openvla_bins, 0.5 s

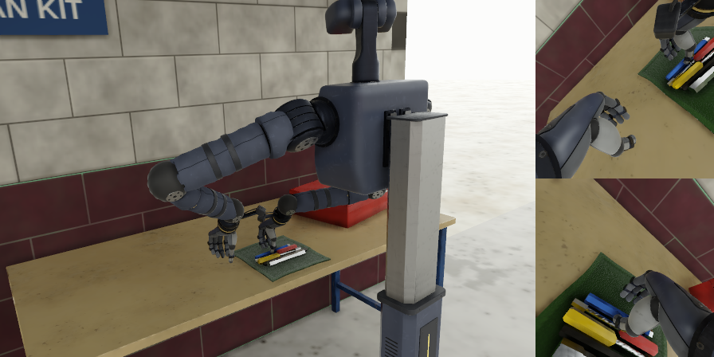R 1 259 1626, 2 96 28, -60 -21 77, 34, tips 15 22 124, 21 71 125, 4 71 125, -13 72 122, -28 74 109. L -129 253 1416, 3 96 28, 42 24 -87, 30, tips 15 -24 124, 21 -70 125, 4 -70 126, -13 -69 122, -27 -72 109. Base. Camera 697, -4 -97 -25

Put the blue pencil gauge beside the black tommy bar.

125 130 133 128 128 128 90 128 128 128 128 128 128 128 128 128 128 128 128 128 128 128 128 128 128 128 128 128 81 128 128 128 128 128 128 128 128 128 128 128 128 128 128 128 128 128 128
